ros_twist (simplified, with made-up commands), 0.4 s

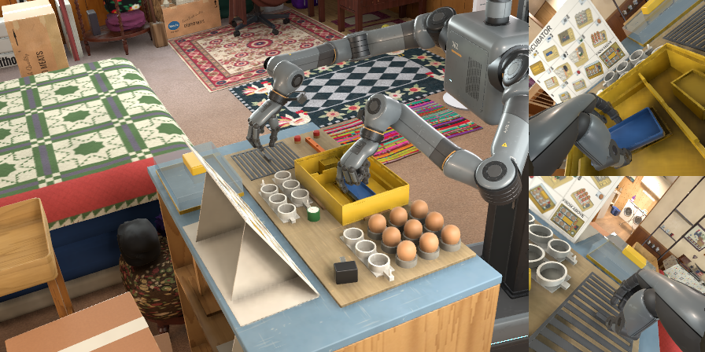R 689 -160 848, 0 0 -100, 98 21 0, 21, tips 17 28 124, 25 65 125, 6 65 124, -13 41 67. L 498 125 828, -11 2 -99, -94 -33 9, 29, tips 17 -14 124, 26 -75 125, 6 -45 63, -13 -42 57. Base. Camera 950 1445 1704, -13 -85 -51, -98 20 -9

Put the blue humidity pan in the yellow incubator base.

right_twist: {linear: {x: 0.000, y: 0.000, z: 0.000}, angular: {x: 0.00, y: 0.00, z: 0.00}}
right_gripper: {position: 0.021}
right_thumb: {thumb_x: 0.000, thumb_y: 0.000, thumb_z: 0.000}
right_index: {index_x: 0.000, index_y: 0.000, index_z: 0.000}
right_middle: {middle_x: 0.000, middle_y: 0.000, middle_z: 0.000}
right_ring: {ring_x: 0.000, ring_y: 0.000, ring_z: 0.000}
left_twist: {linear: {x: 0.014, y: -0.009, z: -0.008}, angular: {x: 0.00, y: -0.06, z: 0.00}}
left_gripper: {position: 0.014}
left_thumb: {thumb_x: 0.000, thumb_y: 0.000, thumb_z: 0.000}
left_index: {index_x: 0.000, index_y: 0.000, index_z: 0.000}
left_middle: {middle_x: 0.000, middle_y: 0.000, middle_z: 0.000}
left_ring: {ring_x: 0.000, ring_y: 0.000, ring_z: 0.000}
cmd_vel: {linear: {x: 0.000, y: 0.000}, angular: {z: 0.000}}
